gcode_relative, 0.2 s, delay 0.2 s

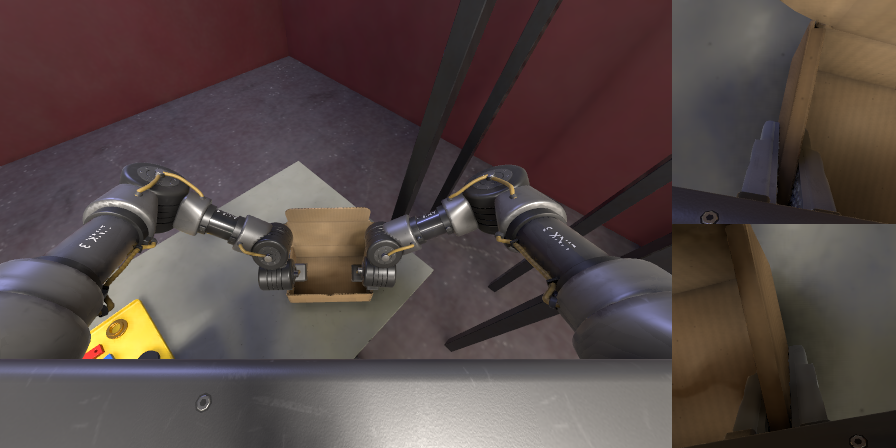R 431 -99 21, 36 0 -93, 2 -100 0, 9. L 433 136 40, 43 1 -90, 3 -100 0, 9. Base. Head 0 56. Camera 119 0 765, 56 0 -83, 0 -100 0

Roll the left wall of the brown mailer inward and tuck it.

T1 G91 G1 X0.0 Y0.0 Z0.0 A0.0 B0.0 C0.0 S8.5
T2 G91 G1 X0.4 Y-0.7 Z-6.1 A0.0 B0.0 C0.0 S8.6
